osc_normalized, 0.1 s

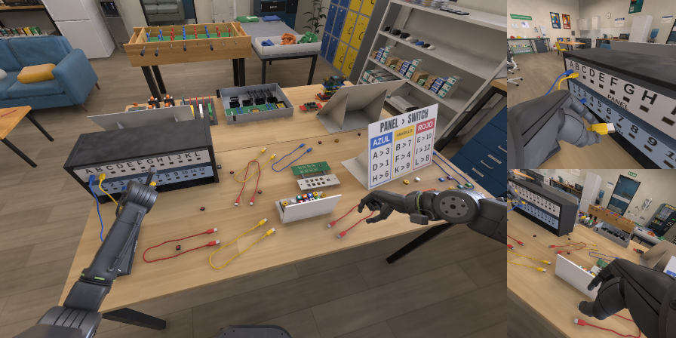R 409 -314 233, -11 32 -94, 95 32 0, 12, tips 13 22 105, 13 57 106, 5 36 62, -8 34 56, -18 33 50. L 564 382 162, 64 -12 -76, -18 -98 0, 4, tips 8 -25 106, 15 -45 106, 6 -37 55, -8 -35 50, -18 -35 44. Base. Head 0 48. Camera 123 8 742, 67 0 -74, 0 -100 1

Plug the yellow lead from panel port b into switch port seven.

[0.007, -0.009, -0.005, 0.000, 0.000, 0.000, 0.70, 0.000, 0.000, 0.000, 0.000, 0.000, 0.000, 0.000, 0.000, 0.000, 0.000, 0.000, 0.000, 0.000, 0.000, 0.000, 0.006, -0.008, 0.000, 0.000, 0.000, 0.000, 1.00, 0.000, 0.000, 0.000, 0.000, 0.000, 0.000, 0.000, 0.000, 0.000, 0.000, 0.000, 0.000, 0.000, 0.000, 0.000, 0.090, -0.125, 0.054, 0.000, 0.000]
